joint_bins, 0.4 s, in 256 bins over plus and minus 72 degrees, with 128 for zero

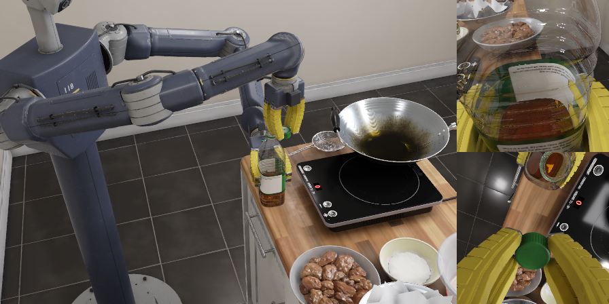R joints 108 -2 -98 48 -111 119 -136, 706 46 1218, 0 0 -100, 56 83 0, 24. L joints 71 49 -97 105 -57 -5 -48, 659 92 1000, 54 -81 -24, -83 -56 0, 72. Camera 1098 -1087 2097, -35 71 -62, 91 41 -5

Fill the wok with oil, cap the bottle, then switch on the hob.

130 126 130 143 134 123 96 0 128 128 128 128 128 128 128 146
